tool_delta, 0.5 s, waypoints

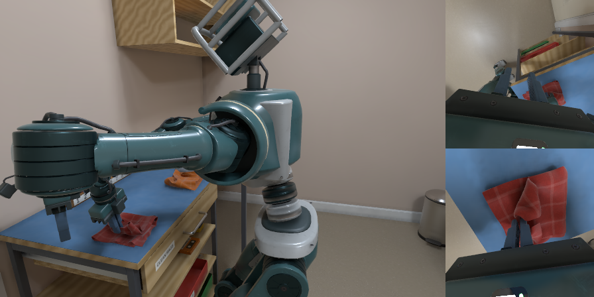R -342 470 766, 8 97 24, 28 -26 92, 5. L -376 349 559, 0 100 1, -56 -1 83, 34. Base. Camera 1303, -1 27 96, 100 2 0

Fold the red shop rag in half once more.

R501496501503500499515 L500500500499500500500 B500500500
